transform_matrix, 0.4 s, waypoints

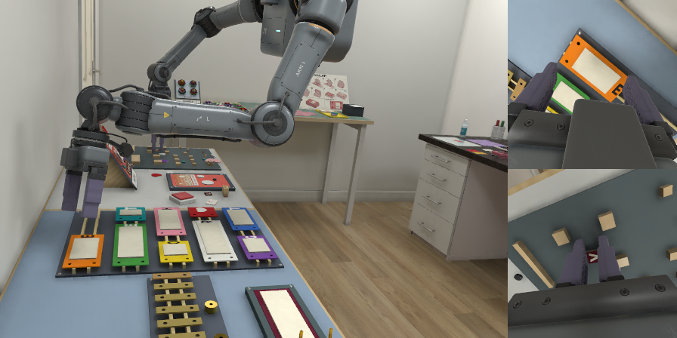R 365 -473 843, 0 0 -100, -99 16 0, 19. L 567 390 927, 13 30 -95, 45 -87 -21, 94. Base. Camera 475 1273 1276, -27 -92 -27, -96 25 10
right matrix: -0.161 -0.987 0.000 0.365 -0.987 0.161 -0.002 -0.473 0.002 0.000 -1.000 0.843; gripper: 0.019
left matrix: 0.885 0.446 0.132 0.567 0.394 -0.870 0.296 0.390 0.247 -0.210 -0.946 0.927; gripper: 0.094
base: 0.000 0.000 0.000

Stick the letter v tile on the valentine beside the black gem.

right matrix: -0.155 -0.988 0.000 0.361 -0.988 0.155 0.003 -0.467 -0.003 0.001 -1.000 0.873; gripper: 0.013
left matrix: 0.885 0.446 0.132 0.566 0.394 -0.870 0.296 0.390 0.247 -0.210 -0.946 0.927
base: 0.001 0.000 0.000
